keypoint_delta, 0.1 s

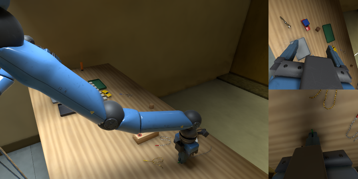R 230 643 537, 0 100 0, -49 0 87, 3. L -521 412 1076, 23 77 60, 96 -30 2, 94. Base. Camera 1455, 1 48 88, 100 -2 0

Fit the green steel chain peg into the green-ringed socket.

R500490499498501504502501496 L500500500 B500500500
